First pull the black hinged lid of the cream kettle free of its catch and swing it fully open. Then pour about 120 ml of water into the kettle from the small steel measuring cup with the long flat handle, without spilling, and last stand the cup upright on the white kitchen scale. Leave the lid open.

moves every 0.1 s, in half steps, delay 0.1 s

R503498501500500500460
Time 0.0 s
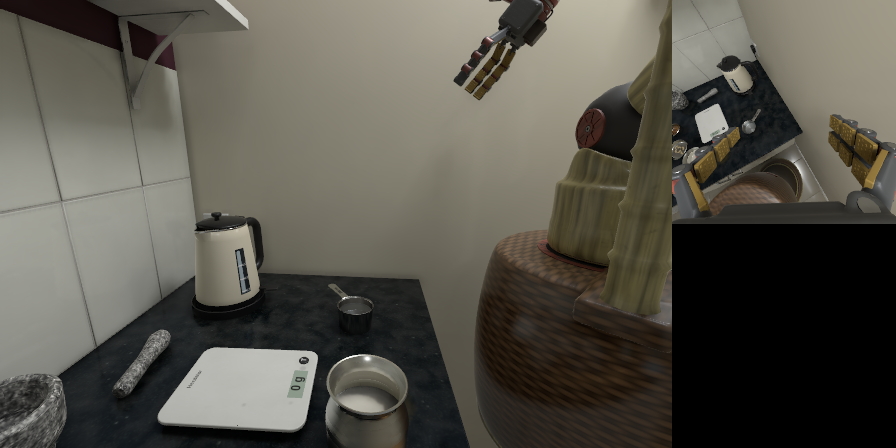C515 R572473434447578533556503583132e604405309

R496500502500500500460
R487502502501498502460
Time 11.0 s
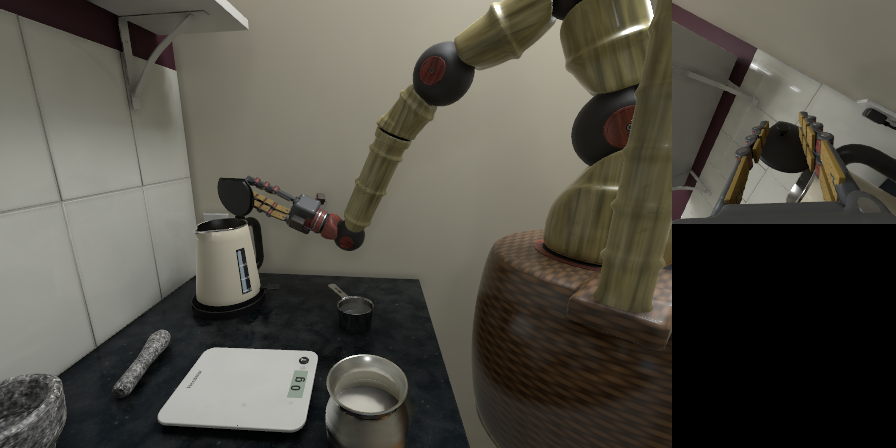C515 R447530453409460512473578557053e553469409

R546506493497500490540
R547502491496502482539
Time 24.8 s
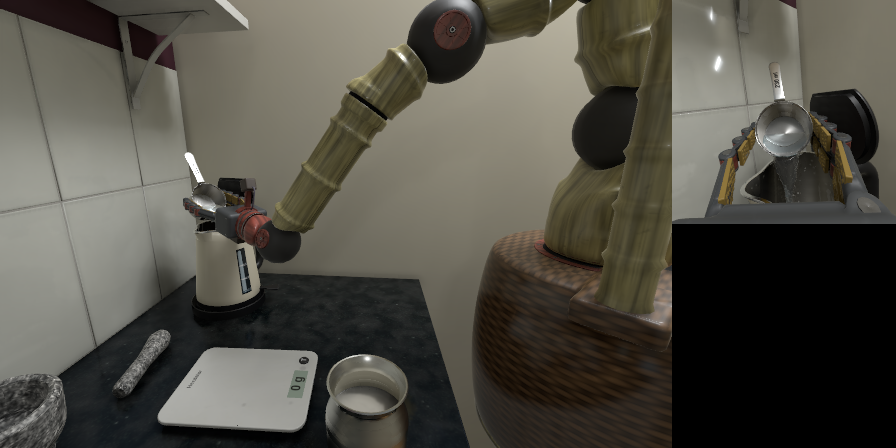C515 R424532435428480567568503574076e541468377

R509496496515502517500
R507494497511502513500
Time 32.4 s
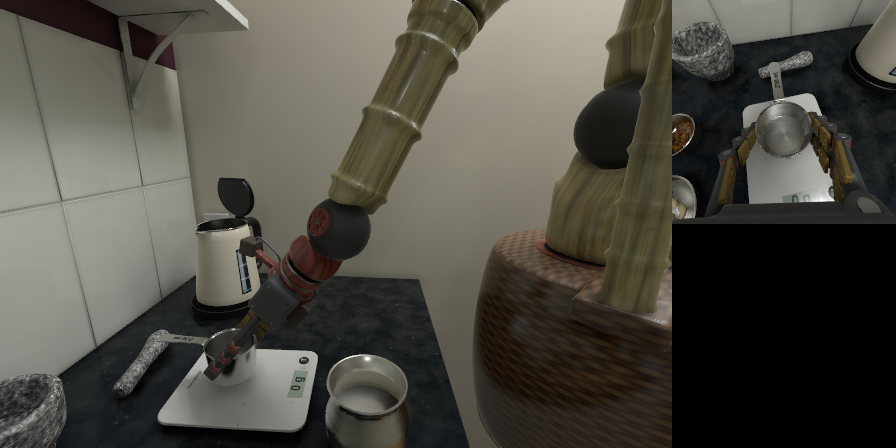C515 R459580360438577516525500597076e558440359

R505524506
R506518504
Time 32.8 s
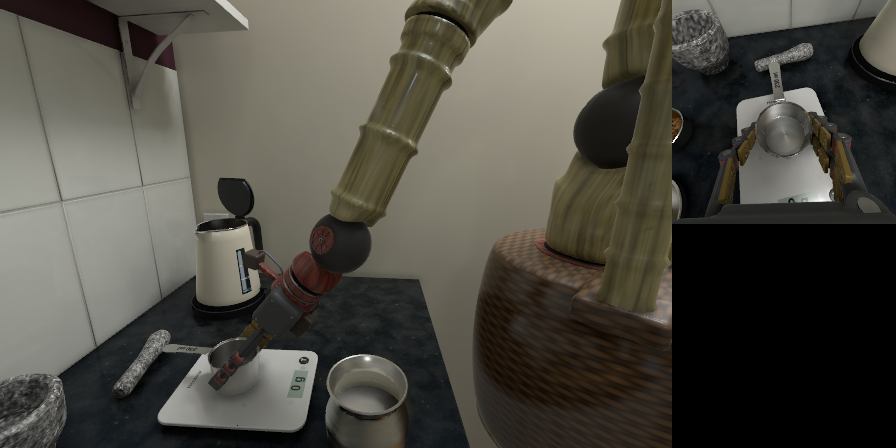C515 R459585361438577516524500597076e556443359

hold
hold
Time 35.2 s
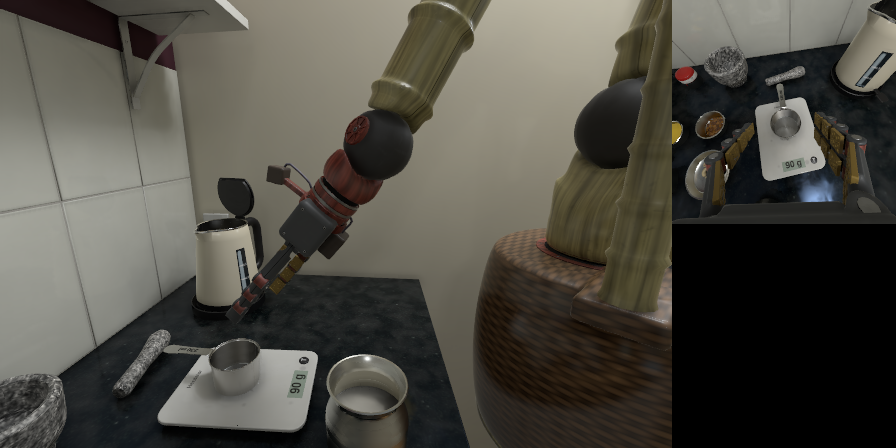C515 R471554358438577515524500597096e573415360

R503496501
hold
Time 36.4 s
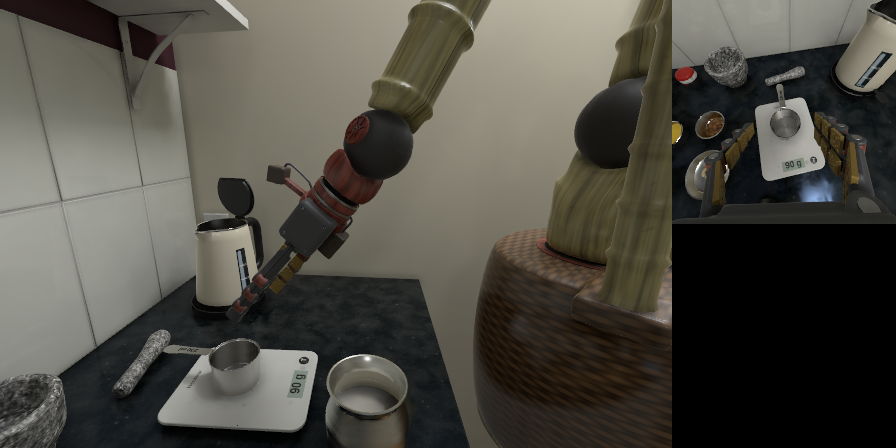C515 R471554358438577515524500597096e573415360

hold
hold
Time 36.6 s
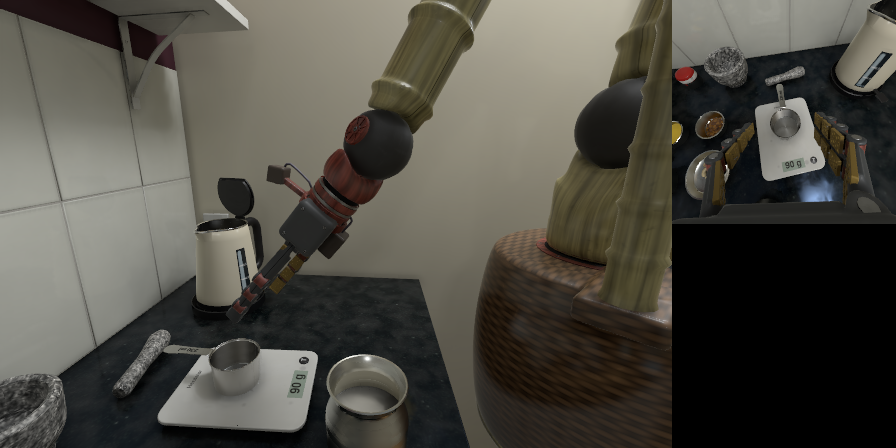C515 R471554358438577515524500597096e573415360

done
